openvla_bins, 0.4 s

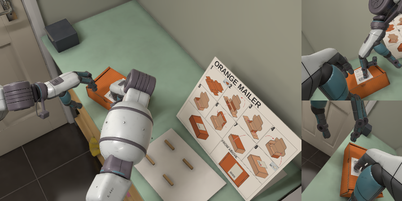R -104 29 1270, 5 64 77, -53 -63 56, 84, tips 21 -14 152, 21 126 154, 9 55 93. L -241 -17 1225, 39 37 84, -58 81 -8, 61, tips 21 -17 154, 30 -99 155, 6 -99 155. Base. Camera 1932, 0 -58 -81

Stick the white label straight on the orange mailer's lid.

128 128 128 128 128 128 188 128 128 128 128 130 128 128 128 128 126 127 127 128 128 128 131 128 128 128 128 128 128 128 128 128 128 128 128
